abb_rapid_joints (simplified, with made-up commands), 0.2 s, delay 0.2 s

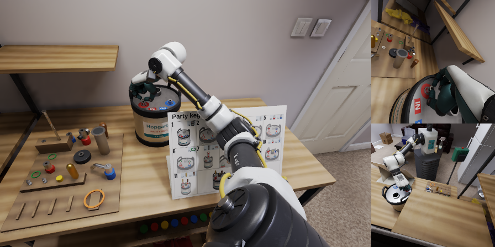R joints 33 60 98 65 -82 -6, 522 -489 208, 5 -2 -100, 97 23 4, 2, tips 18 34 106, 19 59 108, 6 44 69, -10 41 61, -21 40 55. Torso joints 282. Base. Head -56 38. Camera 82 -77 609, 38 -65 -65, -83 -56 7
MoveAbsJ [33.0,59.6,97.7,65.4,-82.4,-5.7], v10, fine, tool0;
g_MoveTo 2.3;
Set_thumb [18.0,33.8,105.9];
Set_index [19.0,58.5,107.8];
Set_middle [6.2,43.6,68.6];
Set_ring [-9.8,41.2,61.0];
Set_little [-21.4,40.3,55.3];
Set_torso [281.6];
Set_base [0.0,0.0,0.0];
Set_head [-56.1,38.0];

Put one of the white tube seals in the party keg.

MoveAbsJ [31.5,60.1,98.2,65.4,-80.8,-5.6], v30, fine, tool0;
g_MoveTo 0.2;
Set_thumb [18.2,35.2,105.3];
Set_index [18.6,57.1,106.8];
Set_middle [6.1,43.7,68.7];
Set_ring [-9.9,41.3,61.0];
Set_little [-20.6,39.5,55.8];
Set_base [-0.1,0.1,0.0];
